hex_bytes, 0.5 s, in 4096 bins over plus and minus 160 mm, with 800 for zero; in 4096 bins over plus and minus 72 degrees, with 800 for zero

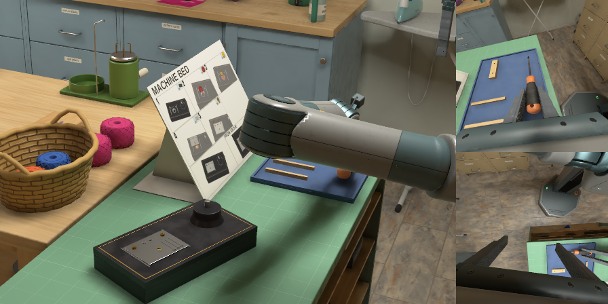R 596 548 1867, 0 100 0, -56 0 -83, 128. L 322 793 1649, 25 73 64, 91 5 -41, 33. Base. Camera 843, 1 42 91, 100 -3 0

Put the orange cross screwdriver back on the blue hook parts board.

80080080080080080000079881A87B7FB80A7DCFF4800800800
